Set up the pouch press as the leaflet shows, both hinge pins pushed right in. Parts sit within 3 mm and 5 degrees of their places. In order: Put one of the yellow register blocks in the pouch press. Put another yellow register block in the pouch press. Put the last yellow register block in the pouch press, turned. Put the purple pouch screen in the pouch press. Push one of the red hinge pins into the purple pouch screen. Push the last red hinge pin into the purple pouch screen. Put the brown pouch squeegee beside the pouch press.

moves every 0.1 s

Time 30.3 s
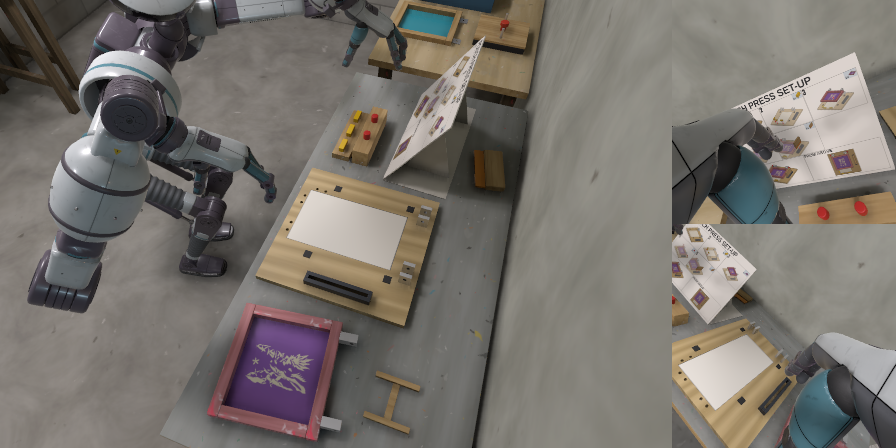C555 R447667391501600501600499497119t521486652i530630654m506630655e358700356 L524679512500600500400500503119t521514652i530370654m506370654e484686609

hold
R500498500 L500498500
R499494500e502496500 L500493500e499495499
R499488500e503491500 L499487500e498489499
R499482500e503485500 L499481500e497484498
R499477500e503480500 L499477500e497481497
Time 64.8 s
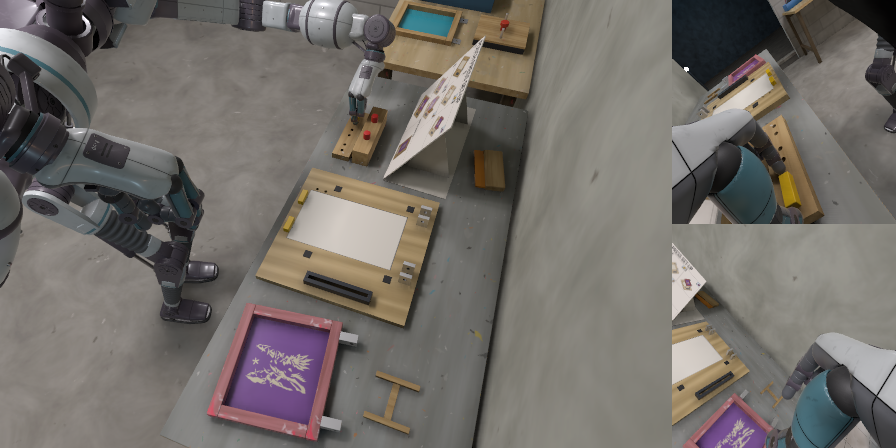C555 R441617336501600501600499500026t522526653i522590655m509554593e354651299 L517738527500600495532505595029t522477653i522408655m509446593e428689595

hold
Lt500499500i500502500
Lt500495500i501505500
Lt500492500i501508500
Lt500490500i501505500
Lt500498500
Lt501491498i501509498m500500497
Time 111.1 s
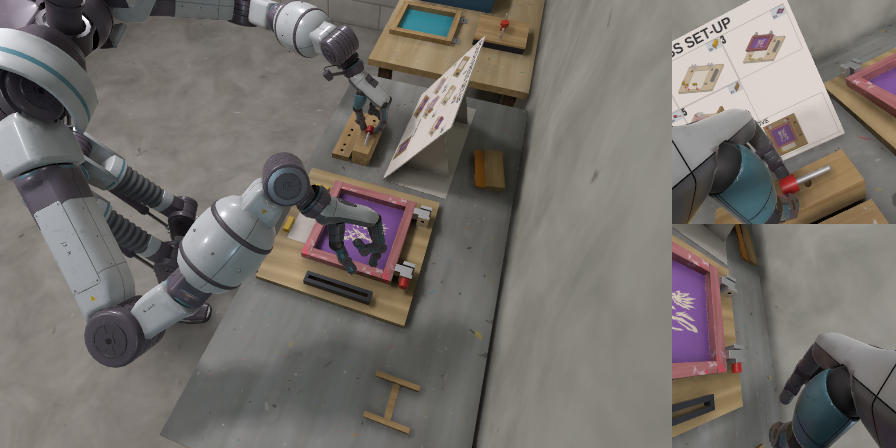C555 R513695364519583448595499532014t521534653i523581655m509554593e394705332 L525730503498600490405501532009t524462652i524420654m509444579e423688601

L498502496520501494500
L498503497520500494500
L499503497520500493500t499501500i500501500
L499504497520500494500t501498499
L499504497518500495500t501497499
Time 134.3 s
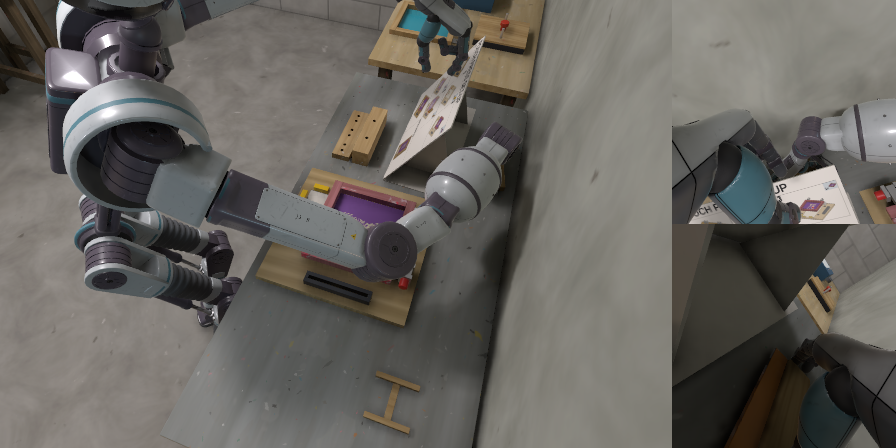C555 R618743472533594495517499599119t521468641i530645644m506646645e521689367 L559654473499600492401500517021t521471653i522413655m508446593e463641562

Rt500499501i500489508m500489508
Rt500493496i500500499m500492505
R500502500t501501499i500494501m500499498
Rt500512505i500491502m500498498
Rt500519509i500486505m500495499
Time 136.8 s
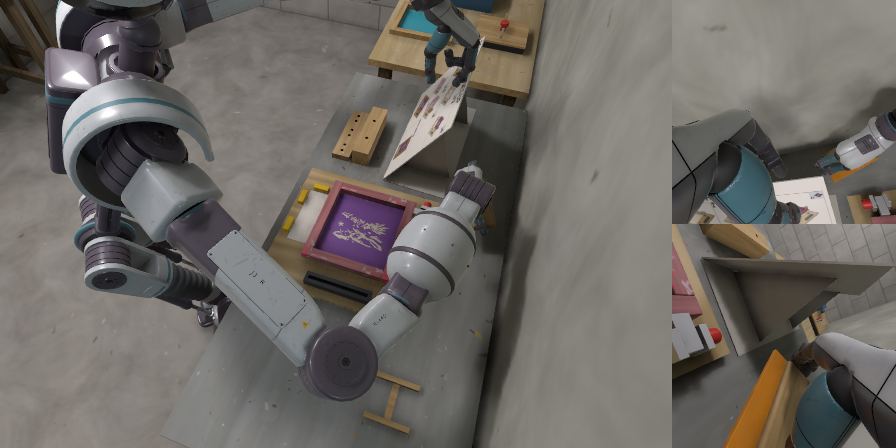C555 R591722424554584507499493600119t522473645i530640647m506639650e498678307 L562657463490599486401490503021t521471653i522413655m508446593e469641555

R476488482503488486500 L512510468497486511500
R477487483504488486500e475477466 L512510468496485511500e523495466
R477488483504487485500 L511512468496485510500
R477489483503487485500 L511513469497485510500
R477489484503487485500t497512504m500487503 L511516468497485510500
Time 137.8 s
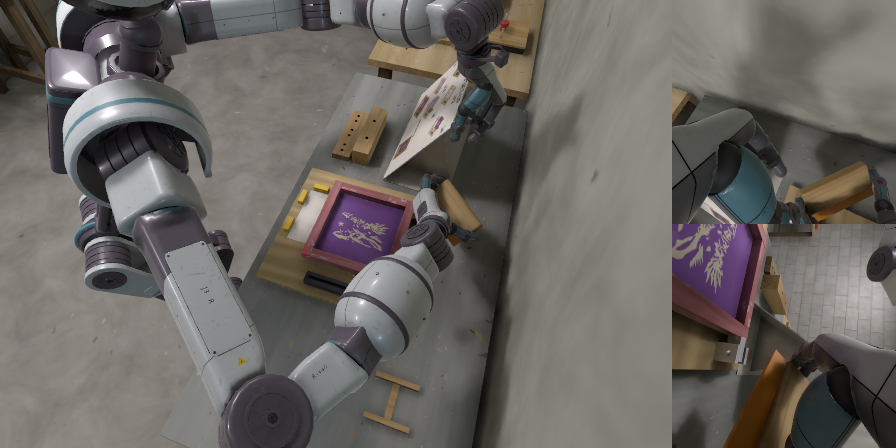C555 R571710409577549540456495590119t522473645i530640648m506638650e474658280 L572673432468587463420455461021t521471653i522413655m508446593e488643521

R485492488503491489500e483490489 L508520478497489507500
R488493490502492491500 L507520479498491506500
R490493492502493492500 L506518482498491506500e505499482
R491494493502494493500 L505519481498491506500e505493484
R493496496501497495500t496512503i499480506 L504523478497490506500e505489484
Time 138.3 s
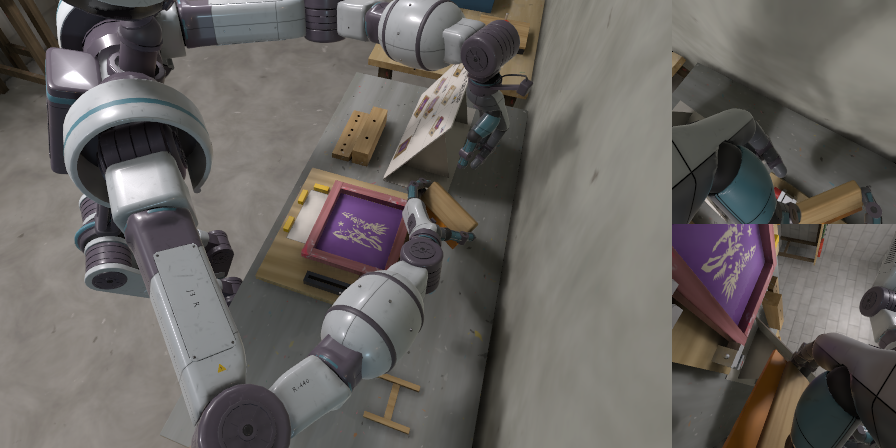C555 R565706405578536551445499584119t522473645i530640648m506638650e466654275 L575682421465582454433444451021t521471653i522413655m508446593e491644510

L501529475497490506500e504491485
R501499500500500499500 L496527480498493504500e502492492
R501501499 L491523488e500494502
L491513494e499493506
L494507498500500500500e500493503
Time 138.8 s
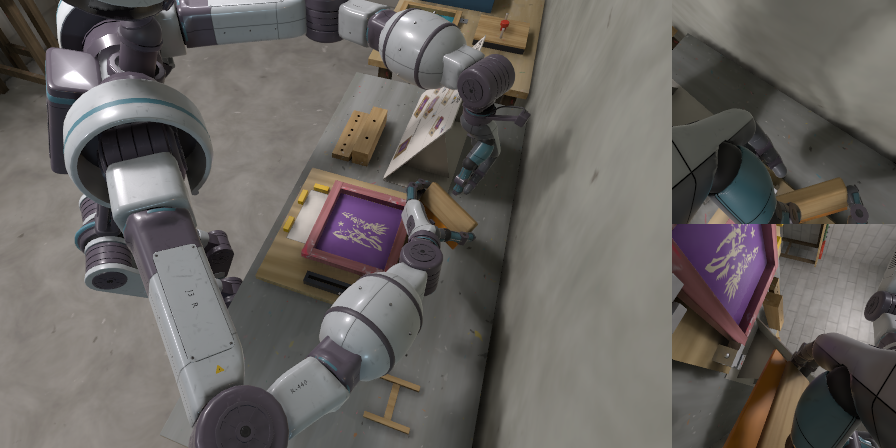C555 R565706405578535552445500584119t522473645i530640647m506639650e466654275 L573693413465579449440440447021t521471653i522413655m508446593e492640507

Rt496510503i499480506m500487502
hold
hold
hold
L499501500
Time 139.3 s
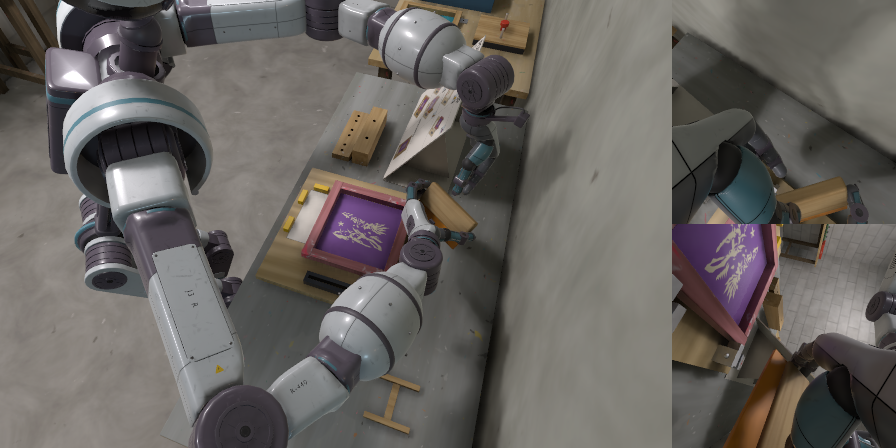C555 R565706405578535551445500584119t522473645i530640648m506638650e466654275 L573693413465579449440440447021t521471653i522413655m508446593e492639507

L496508497500501500500
L493515494500503501500
L491518493
L491515494
L491513495
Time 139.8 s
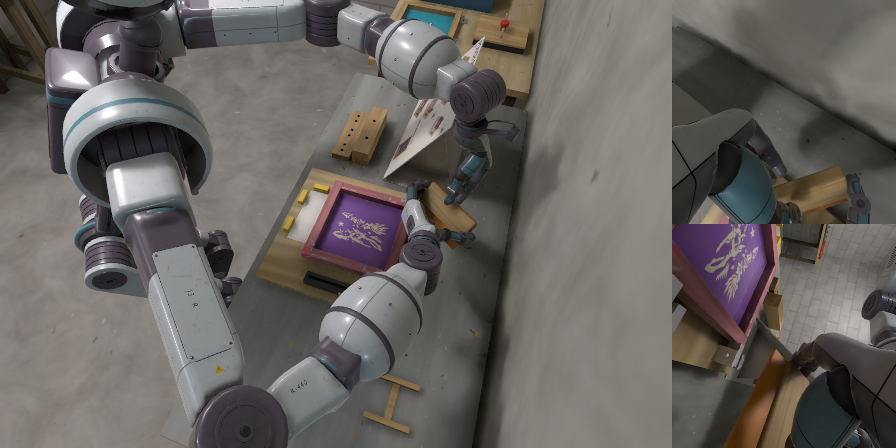C555 R565706405578535551445500584119t522473645i530640648m506638650e466654275 L569700411463579450440439449021t521471653i522413655m508446593e492643507

L492511495
L495507497
L497504498
hold
hold
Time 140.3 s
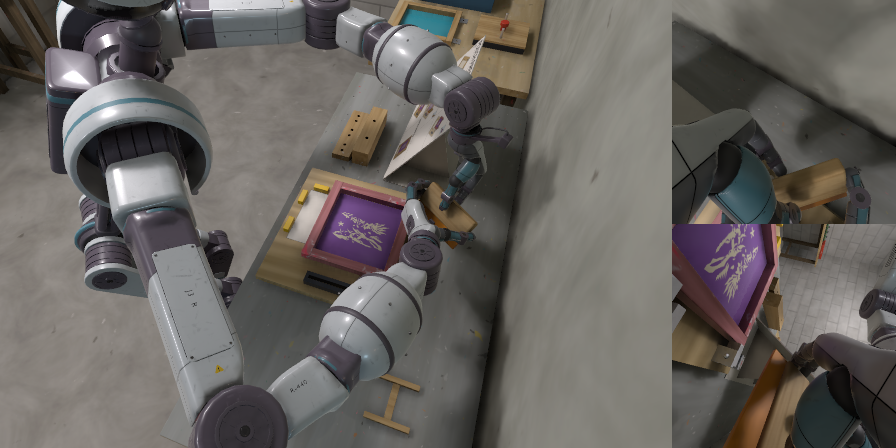C555 R565706405578535551445500584119t522473645i530640648m506638650e466654275 L567703409463578450440439449021t521471653i522413655m508446593e492645508

hold
L500500500t500497500i500503500
Ri499479507m500486503 Lt500494500i501506500
Li501506500
Lt500495500i501506500
Lt500496500i500506500
Lt500496500i500506500
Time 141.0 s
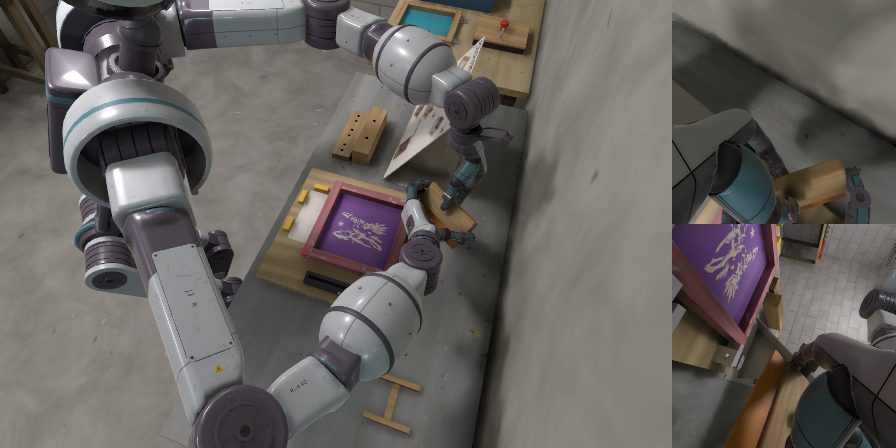C555 R565706405578535551445500584119t522473645i530640648m506638650e466654275 L567703409463578450440439449010t521464653i523422655m508446593e492645508

Lt500496500i501506500
Lt500499500i500502500
Lt501491498i502510497m500500498
Lt502482494i503519493m500501496
Lt502476491i504525490
Lm500500496
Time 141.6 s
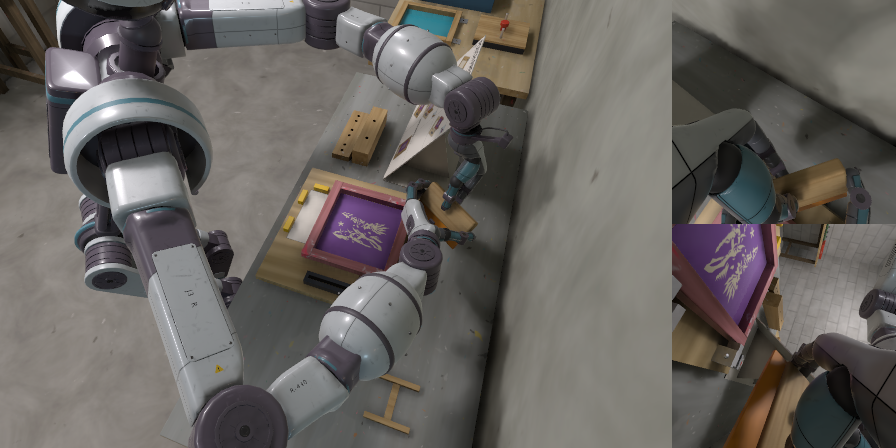C555 R565706405578535551445500584119t522473645i530640648m506638650e466653275 L567703409463578450440439449005t521461653i524425655m508447590e492645508

Lt502476492i504525491m500500496
Lm500500496
Lt503476492m500500496
hold
Rt498506503i500489504m500493502 Lm500500496
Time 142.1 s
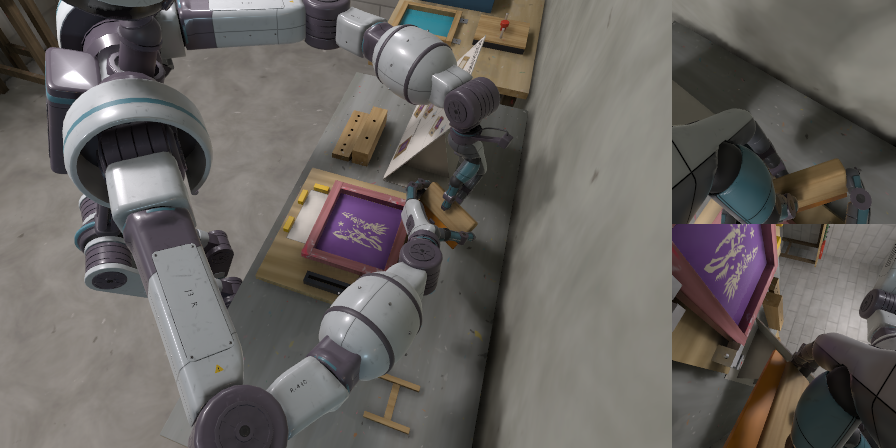C555 R565706405578535551445500584119t522473645i530640648m506638650e466653275 L567703409463579450440439449005t521461653i524425655m509446584e492645508

Rt501500500i500500501m500500501
Rt500500499i500501500m500501500 Lm500499497
Rt499500499i500500499m500500499
Rt498499499i500499499m500500498
Rt499499499m500501498 Lm500499499
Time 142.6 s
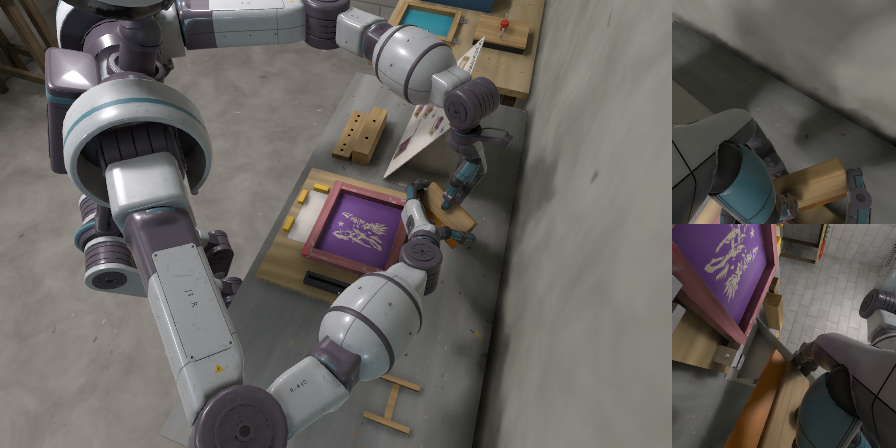C555 R565706405578535551445500584119t522471643i530643646m506641649e466653275 L567703409463579450440439449005t521461653i524425655m509445580e492645508

Rt496496497i500504496m500505496
Rt497493496i500508493m500506494
Rt499491489i500510492m500510491
Rt502496495i500506495
Rt502500499
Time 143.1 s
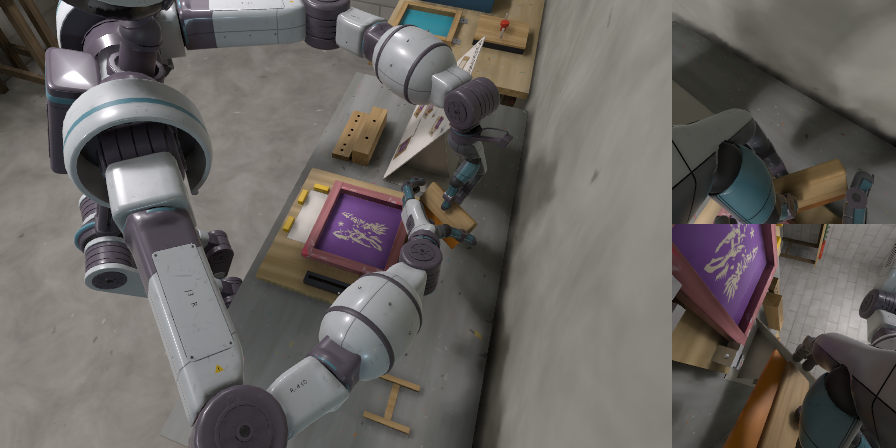C555 R565706405578535551445500584119t519462635i530652638m506651640e466653275 L567703409463578450440439449006t521461653i524425655m509444579e492645508

Rt502500502
Rt501500502i500499501
Rt500500501
Rt500501501
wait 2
R498499499 L500499501
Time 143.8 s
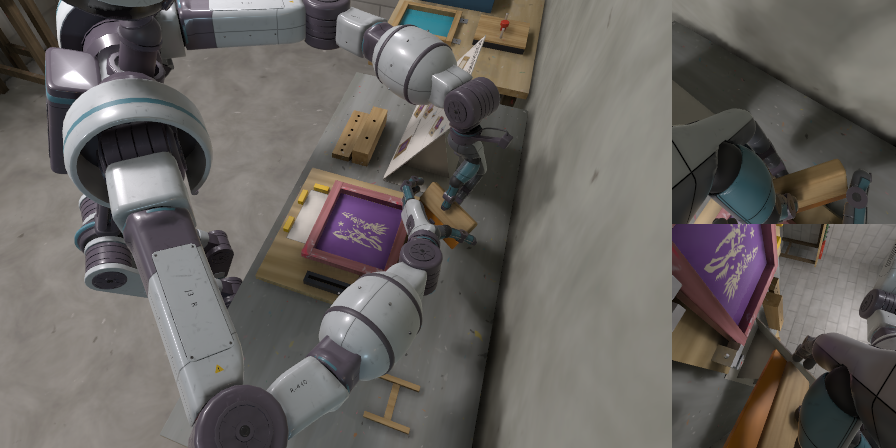C555 R565706405578535551445500584119t521463638i530651638m506652639e466653275 L567703409463578450440439449006t521461653i524425655m509444579e492645508

R496498497e499489498 L501498501
R495498497e500485498 L501498501500501500500
R495497497 L501498500
R495498497 L501498500
R495498497 L501497500
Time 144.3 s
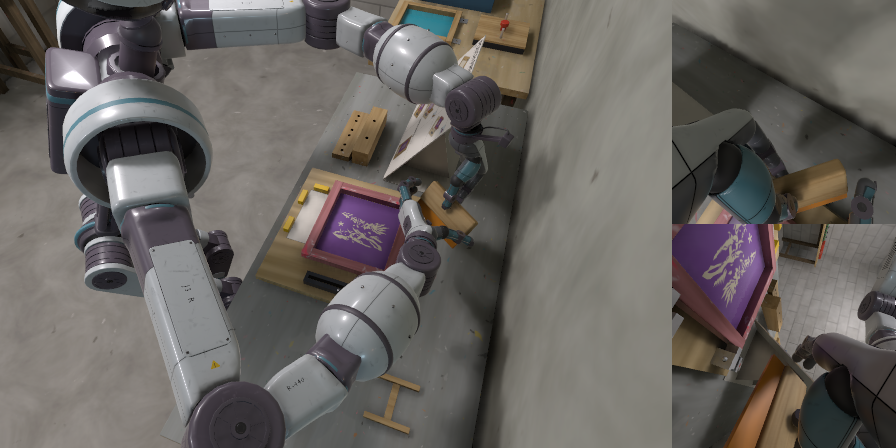C555 R563705403578535551445500584119t521463638i530651638m506652639e465647274 L567703410462579451439439449006t521461653i524425655m509444579e492645508

R494498497
R494498497 L500498501499501500500
R495497497 L501497501
R495497497
R496497497 L501497501
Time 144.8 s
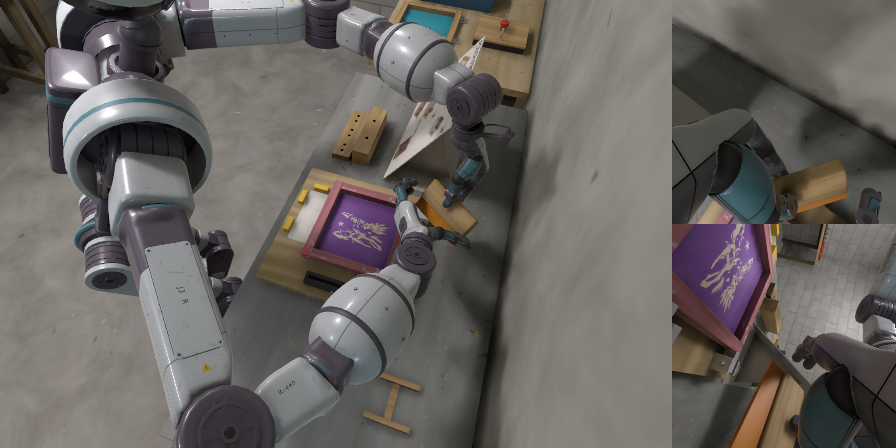C555 R560704402578535551445500584119t521463638i530651638m506652639e462647272 L568702410462578450439439450006t521461653i524425655m509444579e492645508

R495498496 Le500495501
R491496492 L498498499499503499500
R484493485500500501500 L494499496498507498500
R479491478499500501500e457530490 L490499494498511497500
R478490468498500502500e449534491 L486499491497514496500
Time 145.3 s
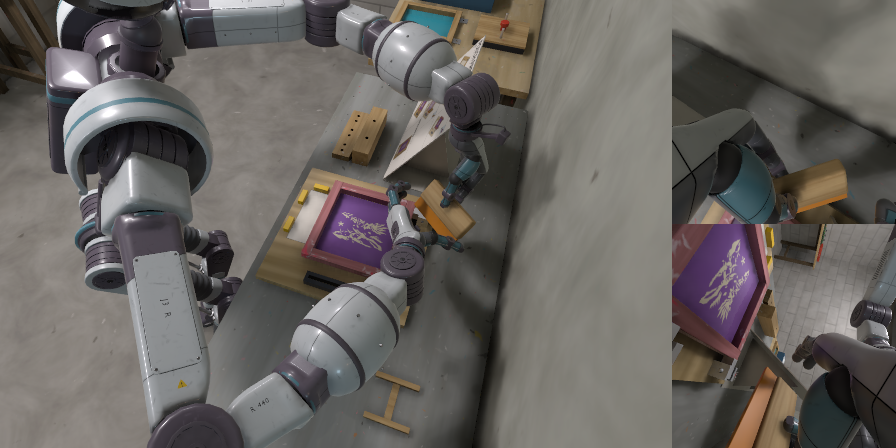C555 R554701396578536552445500583119t521463638i530651638m506652639e450656269 L566701409460578452433439457006t521461653i524425655m509444579e492645510

R479492457497500504500e446529492 L484500490496517495500
R480494450497500505500e448519494 L482500489495518495500
R481495448496500506500e451513495 L482500489495518494500
R481494449496500506500e455509497 L482500489495519494500
R481494449496500506500e460507499 L481501489495519495500
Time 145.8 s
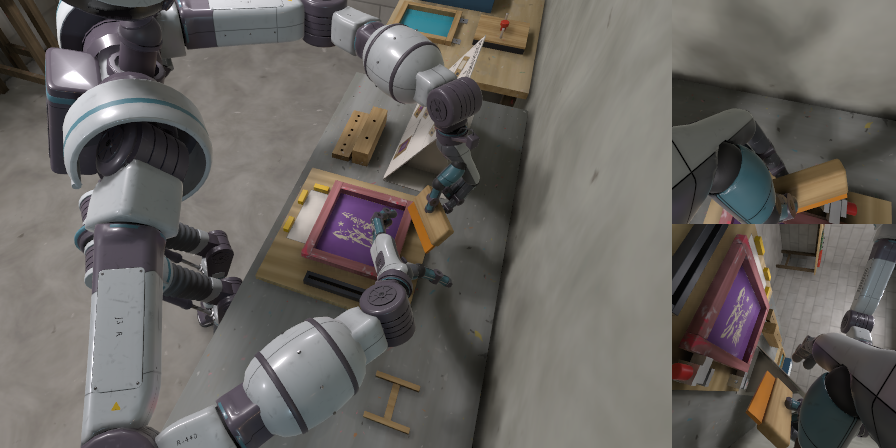C555 R543698372575545549445500583119t521463638i530651638m506652639e424666266 L557701404454579460418445484006t521461653i524425655m509444579e490648514

R481494449497500505500e462505500 L482500489495519495500
R481495449496500506500e465503500 L481502489495519495500
R481494449496500506500e469501501 L482500488495519495500
R482494449496500506500e472499501 L482500488495519495500
R482495449497500506500e474497501 L482499488495519495500
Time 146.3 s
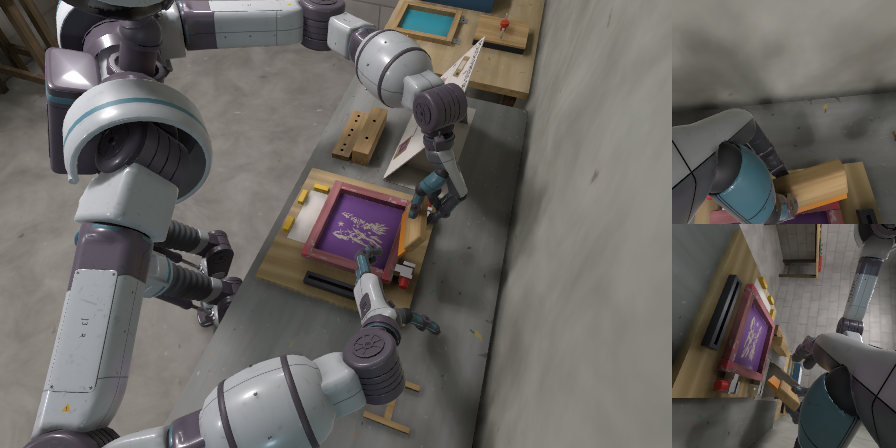C555 R533696346570554546445500584119t521463638i530651638m506652639e406668267 L547702398450581470413453517006t521461653i524425655m509444579e489653517

R481495450497500506500e476496501 L481501489495518495500
R481495451496500505500e480497502 L481500489495518495500
R483495453496500505500e484495501 L481501489495519495500
R488496467e490494500 L481500488495519495500
R495499485499499502500e496496499 L481502488495519495500
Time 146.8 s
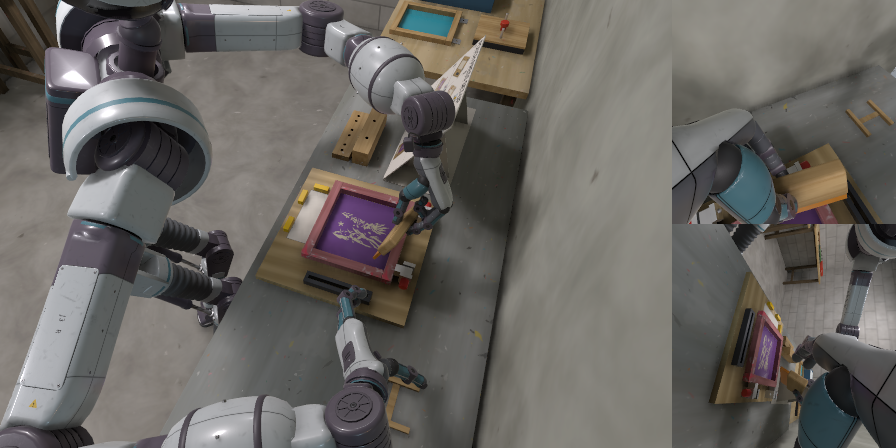C555 R523693322566562543445500584119t521463638i530651638m506652639e396666267 L538702393450584480420464548006t521461653i524425655m509444579e488658517

R500500498e502501500 L481500489495519495500
R502499502500500501500e503501500 L482499489495519495500
Re502500500 L481500489495518495500
L480500488496518495500
L480500488496519495500
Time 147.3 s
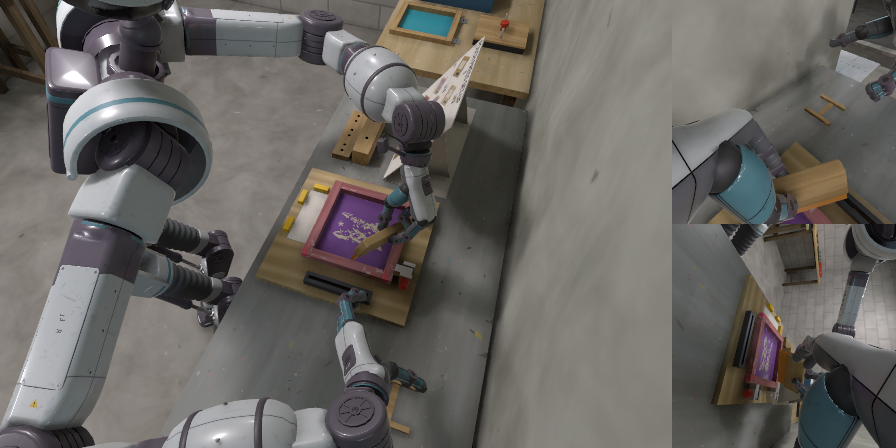C555 R523693322565563543445500583119t521463638i530651638m506652639e396666267 L528703388454588490437476574006t521461653i524425655m509444579e487663515

L480500488495519495500
L481501489495519495500
R500500500 L481500490495519495500e502500494
L480500489496519495500t504476492e505485496
L480499489496519495500e507475497
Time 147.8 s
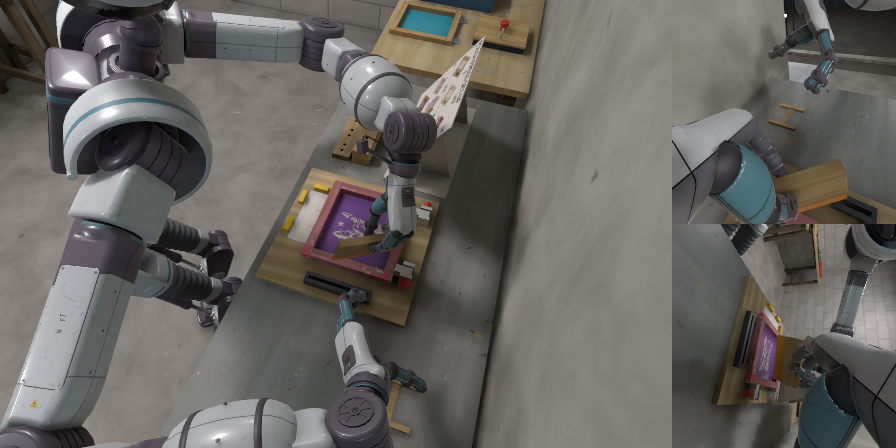C555 R523693322565563543445500583119t521463638i530651638m506652639e396666267 L519703382460592497464487592006t521461653i524425655m509444579e488664512

L480499488495519495500e506480495
L481500489495518495500e505482494
L480501489495518495500e504489492
L481500490496519495500e503497489
L480502490496519495500e502508487
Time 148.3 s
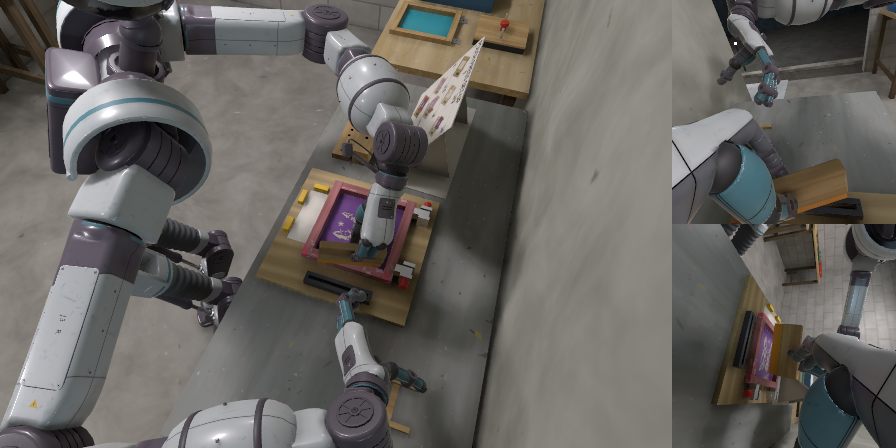C555 R523693322565563543445500583119t521463638i530651638m506652639e396666267 L509704377470595502496497600006t522461653i524425655m509444579e490657508

L480501489495519495500e501511487
L482509490496517496500
L484517491496515496500
L490525494498511497500
L495527498
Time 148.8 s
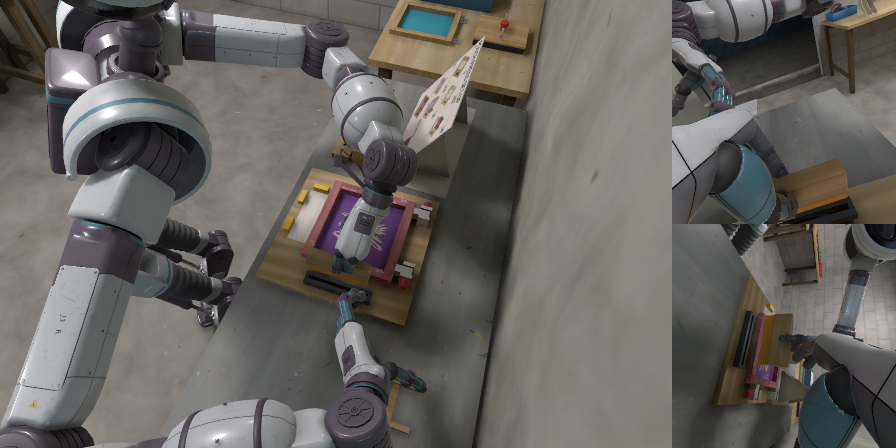C555 R523693321565563543445500583119t521463638i530651638m506652639e396666267 L501710372478598503523503597006t522461653i524425655m509444579e490664502

L500521500
L500512500500500500500e499504500
hold
L500501500
hold
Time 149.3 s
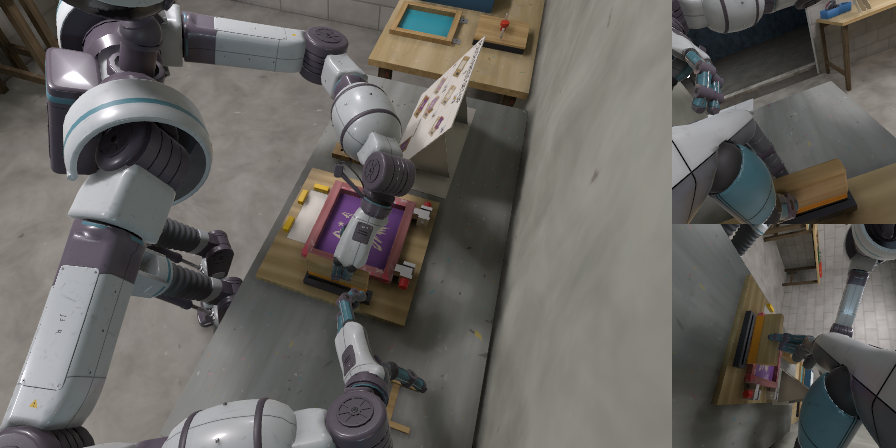C555 R523693322565563543445500583119t521463638i530651638m506652639e396666267 L501716372479598503525502597006t522461653i524425655m509444579e489667502

hold
L500499500
L500500500499500500500
L501503499498500501500
L502506499497499502500
L502508500
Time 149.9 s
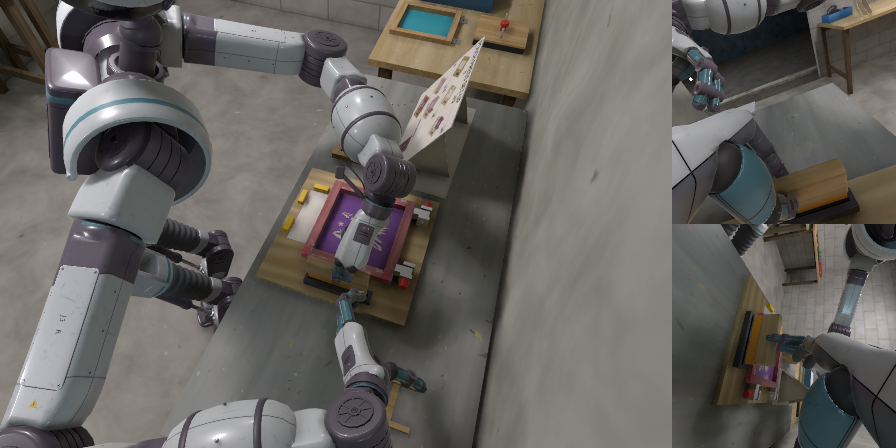C555 R523693321565563543445500583119t521463638i530651638m506652639e396666267 L501718371477597500524506597006t522461653i524425655m509444579e489670502

L501508500
L500507500
L500506500
hold
L500501500
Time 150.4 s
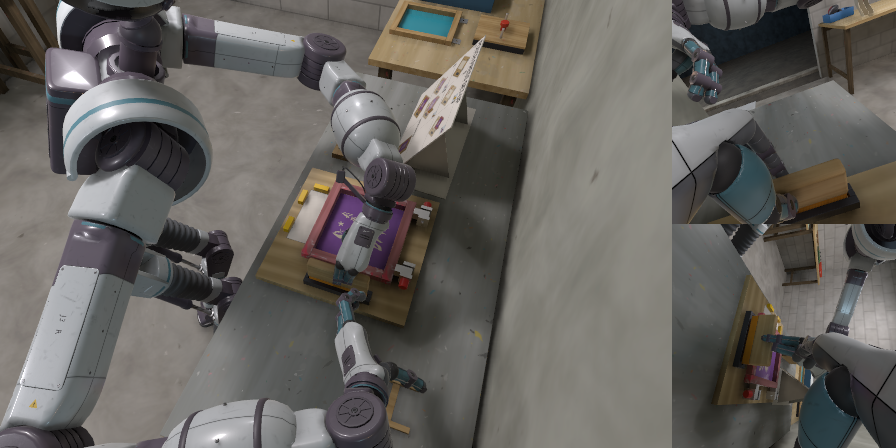C555 R523693322565563543445500583119t521463638i530651638m506652639e396666267 L501721371477597500524506597006t522461653i524425655m509444579e488672502

L500500500
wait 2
L500503500
L500507500
L500509500
L500507500
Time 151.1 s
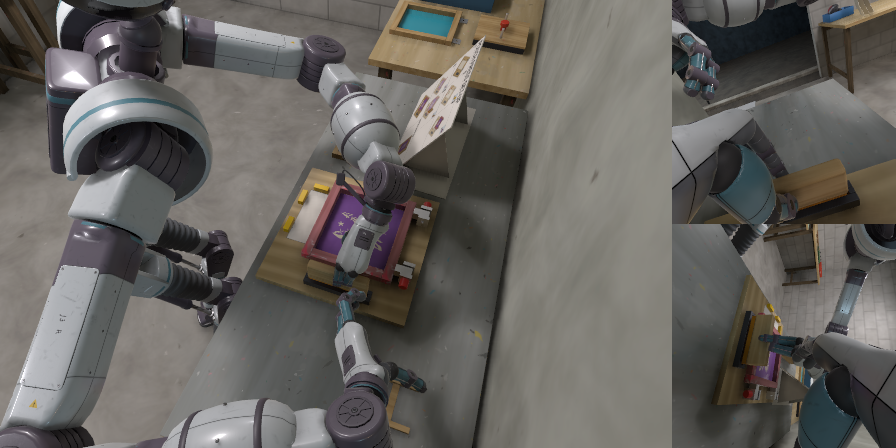C555 R523693321565563543445500583119t521463638i530651638m506652639e396666267 L501723371477597500524506597006t522461653i524425655m509444579e487674502

L500504500
L500502500
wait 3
L500501500t502488497i502513496
Lt499500500i500501500
Lt500501500i500499500
hold
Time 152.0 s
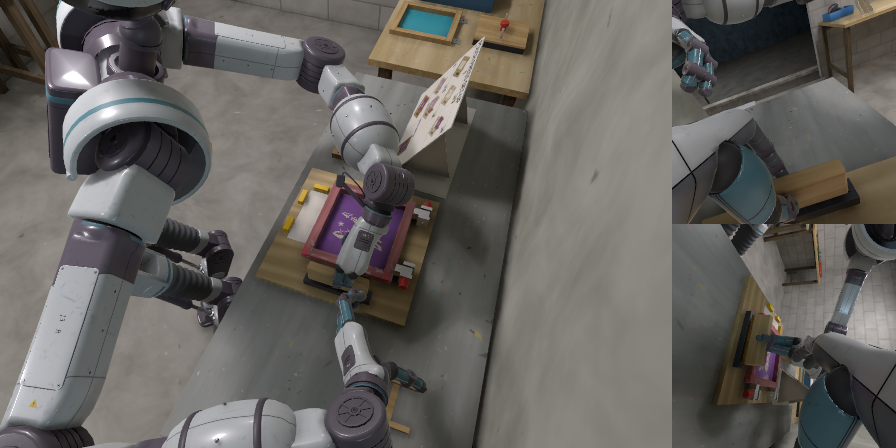C555 R523693322565563543445500583119t521463638i530651638m506652639e396666267 L501724371477597500524506597009t521463653i524423656m509444579e487674502

Lt500500499i500499500
Lt500501500
Lt500505500i499495499m500500501
Lt500509500i498490499m500499504
Lt500507500i499492499m500501508
Lt500502500m500501505
